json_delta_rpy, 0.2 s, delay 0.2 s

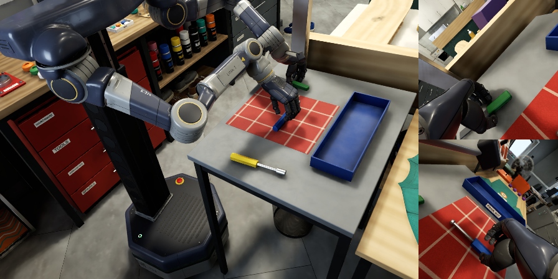R 501 169 41, 0 0 -100, 100 -1 0, 27, tips 16 26 124, 21 69 125, 4 68 126, -13 65 122, -28 66 109. L 472 387 18, 0 0 -100, -40 -92 0, 34, tips 15 -23 124, 21 -72 125, 4 -71 125, -12 -72 122, -28 -74 109. Base. Camera 735 -605 691, -43 60 -68, 87 47 -13

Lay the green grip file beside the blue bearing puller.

{"right": {"position": {"x": -5.5, "y": -26.9, "z": 9.9}, "rotation": {"roll": 0.0, "pitch": -0.1, "yaw": 11.4}, "thumb": {"thumb_x": -1.1, "thumb_y": 0.5, "thumb_z": 0.0}}, "left": {"position": {"x": 0.1, "y": -0.3, "z": 0.1}}}
